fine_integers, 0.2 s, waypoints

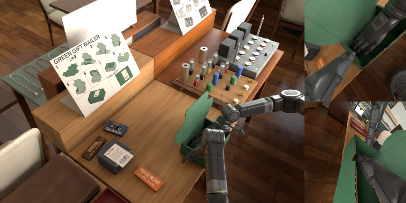R 549 4 767, 5 12 -99, 35 93 13, 29, tips 56 104 74, 27 144 97, 4 153 103, -17 145 98, -40 123 86. L 487 146 853, -45 8 -89, -88 13 45, 31, tips 54 -104 76, 27 -145 94, 4 -153 102, -18 -145 97, -40 -123 85. Base. Camera 307 773 1858, 43 -56 -70, -79 -61 0
54937,404,76719,5505,30588,1978,2944,5559,10385,7402,2665,14378,9694,409,15281,10266,-1740,14458,9771,-3952,12284,8566,48676,14601,85289,18251,-21175,-5189,3069,5358,-10358,7550,2698,-14511,9409,413,-15343,10193,-1784,-14502,9730,-3975,-12252,8470,0,0,0

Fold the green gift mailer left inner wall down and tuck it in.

54705,980,76733,5098,30736,1679,3259,5559,10380,7409,2666,14384,9585,1288,15939,9438,-1742,14458,9771,-3900,12203,8567,48602,13987,85307,17694,-21689,-5171,2886,5515,-10432,7452,4198,-14311,9409,464,-15319,10225,-1769,-14536,9746,-3972,-12252,8468,3,0,5
